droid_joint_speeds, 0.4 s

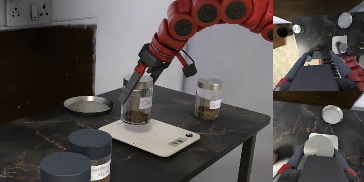R joints -40 4 25 24 30 -28 42, 633 -43 862, 50 1 -86, 1 -100 0, 73. L joints 33 35 -21 3 11 -37 13, 696 172 1147, 0 0 -100, 0 -100 0, 80. Torso joints 784. Camera 39 737 1180, 57 -76 -30, -79 -61 6

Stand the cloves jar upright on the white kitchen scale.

[0.06, -0.03, 0.00, 0.00, 0.01, 0.04, -0.02, 0.30, 0.00, 0.00, 0.00, 0.00, 0.00, 0.00, 0.00, 0.00, 0.000]
